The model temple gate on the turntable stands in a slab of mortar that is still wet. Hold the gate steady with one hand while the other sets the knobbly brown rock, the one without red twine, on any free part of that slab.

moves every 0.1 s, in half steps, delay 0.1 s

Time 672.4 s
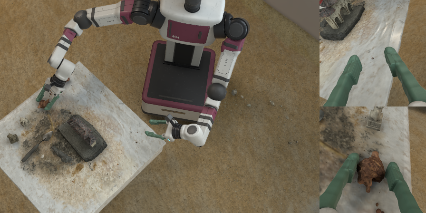C566 R385938446445562444428499569046e431889533 L509926414414543527531502595041e584908451

R529450499511472504500
R543458498512470503500
R557472499513468498500
R567484498512466496500
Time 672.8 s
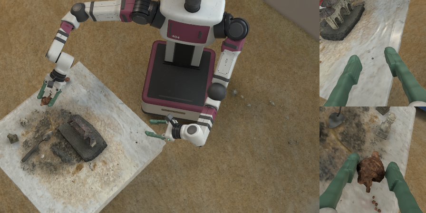C566 R392929446456566439415491552046e429878537 L509926414414543527531502595041e584908451

R571494498511466493500
R574502500511468490500
R577504499511468490500
R578506498508466491500
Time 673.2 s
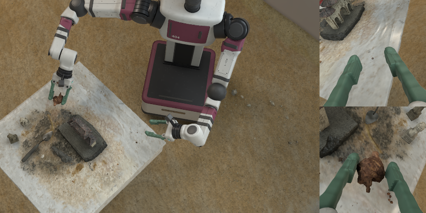C566 R406928446472572437406492532046e428875538 L509926414414543527531502595041e584908451

R579506493503466490500
R578504491502466489500
R577502488499464490500
R575502487496466488500
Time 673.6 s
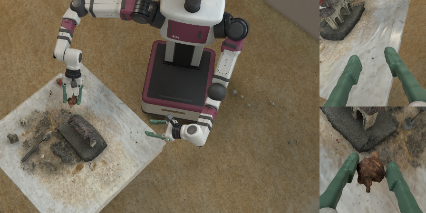C566 R422929444493576435400497507046e429878539 L509926414414543527531502595041e584908451

R572504485493466489500
R571504482492466490500
R569502478492466490500
R567502477489468491500
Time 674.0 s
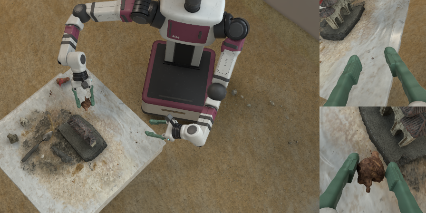C566 R440930440519572433403505478046e432891536 L509926414414544527531502595041e584908451

R567504477489468491500
R565504476489468491500
R565502473488468493500
R565504473487468495500
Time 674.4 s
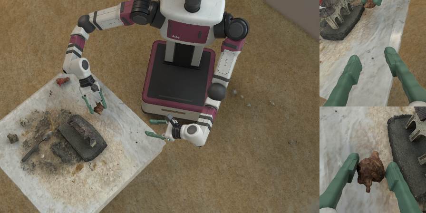C566 R455931435540565435412509454046e437903529 L509926414414544527531502595041e584908451

R565504473489468496500
R565504473490466494500
R565506473490466494500
R565506473490468497500
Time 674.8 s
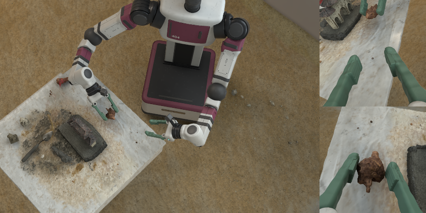C566 R468932430556558441424507435046e443911520 L509926414414544527531502595041e584908451

R563504472490468497500
R563504472490466497500
R562506474492468498500
R559504479494470499500
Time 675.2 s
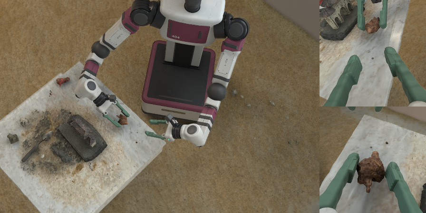C566 R482933423572551453443504418046e452917507 L509926414414544527531502595041e584908451

R549502485494474499500
R534500490496482500500
R517500494498490499500
hold
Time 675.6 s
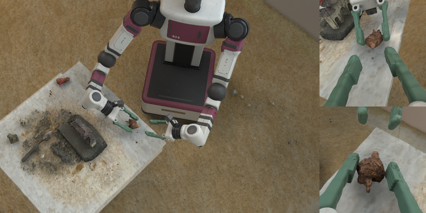C566 R493934420580549466460501408046e459918496 L509926414414543527531502595041e584908451

R500500500
hold
hold
L491506504500498500485
L481510508501494498500
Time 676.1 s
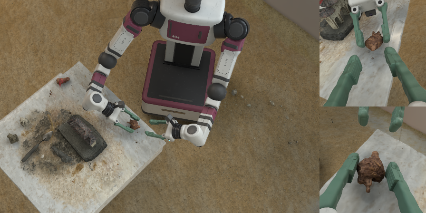C566 R493934419581548467462501408046e459918495 L509926414414543527531502595041e584908451

L471516510503490499500
L466518510503490499500
L469518509503492499500
L477512507
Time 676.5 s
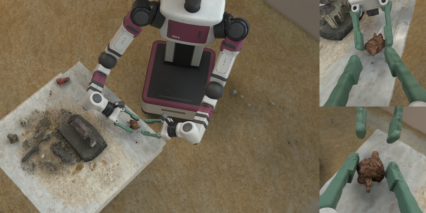C566 R493934419581548467462501408046e459918495 L502929416413544522525500597033e580911455

L484510504
L484508504
L484506504
L486506503
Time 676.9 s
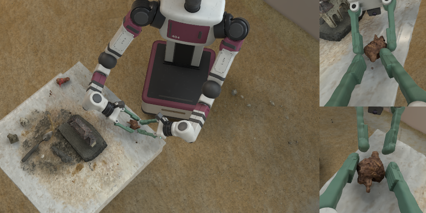C566 R493934419581548467462501408046e459918495 L498932417413544521524499597026e578910456

hold
L500500500500498500500
hold
hold
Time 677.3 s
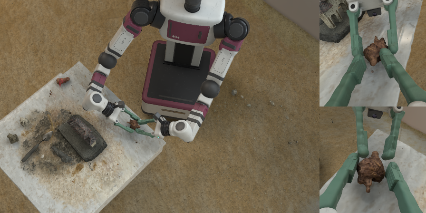C566 R493934419581548467462501408046e459918495 L497932418412544521523499597026e577910456

L499500502500500500475
hold
hold
hold
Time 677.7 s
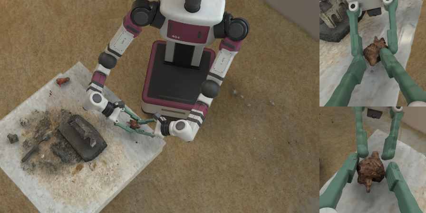C566 R493934419581548467462501408046e459918495 L496932418412544521523499597026e577910456

hold
hold
hold
hold
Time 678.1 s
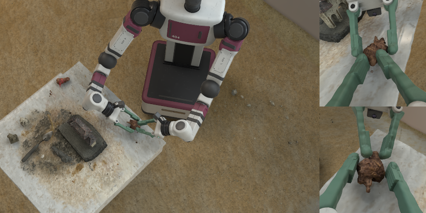C566 R493934419581548467462500408046e459918495 L496932418412544521523499597013e577910456

hold
hold
hold
hold
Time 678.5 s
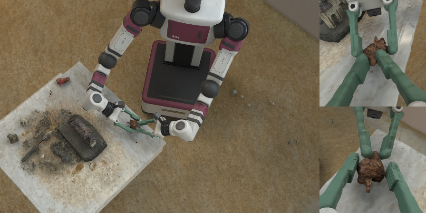C566 R493934419581548467462500408046e459918495 L496932418412544521523499597013e577910456

R500500500500500500522
hold
hold
hold
hold
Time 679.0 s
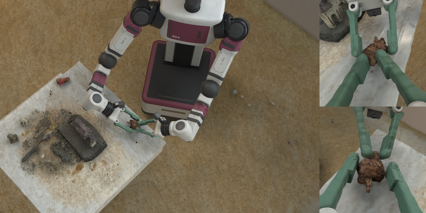C566 R493934419581548467462500408048e459918495 L496932418412544521523499597013e577910456

hold
hold
hold
R496498502499502502500
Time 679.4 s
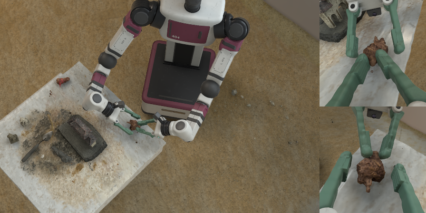C566 R493934419581548467462501408068e459918495 L496932418412544521523499597012e577910456

R489494503497504505500
R477488507493508512500
R464480513488510516500
R454476515486514520500 L500498500
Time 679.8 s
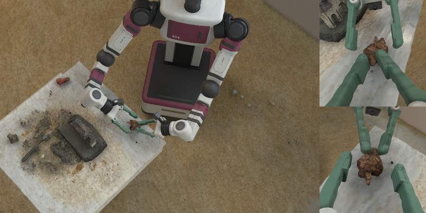C566 R490932420576552461458494409068e457918498 L496932418412544521523499597012e577910456

R449474516484516523500
R448472518485516526500
R446472517485518526500
R444474516486518524500
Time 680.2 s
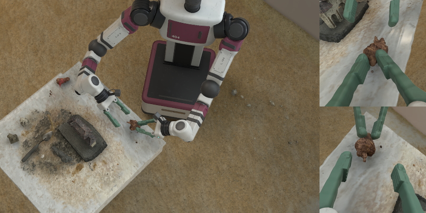C566 R478926424560559447450476417068e447913508 L496932418412544521523499597012e577910456

R443474517487518525500
R444474516488516528500
R444474516488516528500
R442476515488516528500
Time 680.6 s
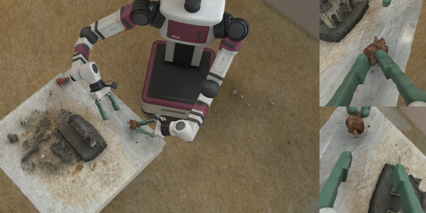C566 R466920428540564434447457427068e438904519 L496932418412544521523499597012e577910456

R443476513490514529500
R442476507490514529500
R441478502490514529500
R440480495488514528500
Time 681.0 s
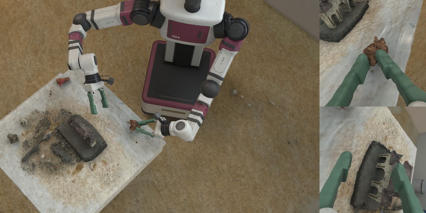C566 R453915430518564425450441437068e431890528 L496932418412544521523499597012e577910456

R440482487484516527500
R442486480481516524500
R450486475479512520500
R460490476482510515500
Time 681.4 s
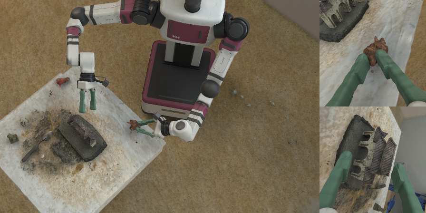C566 R440911427498556417457425450068e429883530 L496932418412544521523499597012e577910456

R473494484488508509500
R485496491492504505500
R495498497496502502500
hold
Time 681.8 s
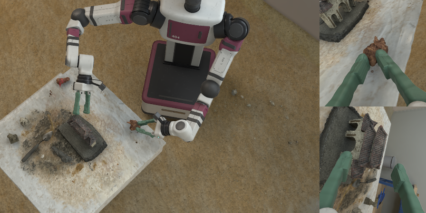C566 R435910423491548413460418459068e429885530 L496932418412544521523499597012e577910456

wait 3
R500498500
Re498500499 L500498500e499504497
Re497500501 Le499510497
Re496500500 Le499514497
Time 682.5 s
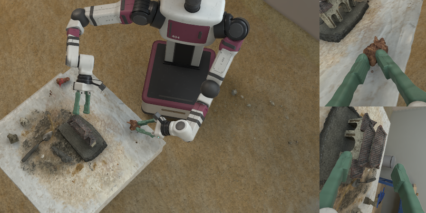C566 R435910423490548413460418459068e429885530 L496932418412544521523499597012e577910456

Re496500500 Le499516497
Re496500500 Le499518497
Re496500500 Le500520496
Re496500500 Le500522496
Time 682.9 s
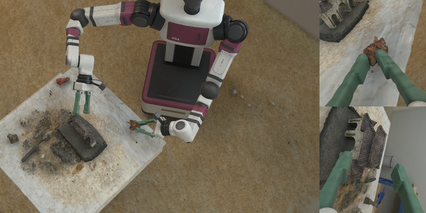C566 R435910423490548413460418459068e428885530 L496932418412544521523499597012e577914456

Re496500500 Le499524495
Re496502500 Le500526493
Re497502498 Le500528493
R500498500e497502498 Le499528490
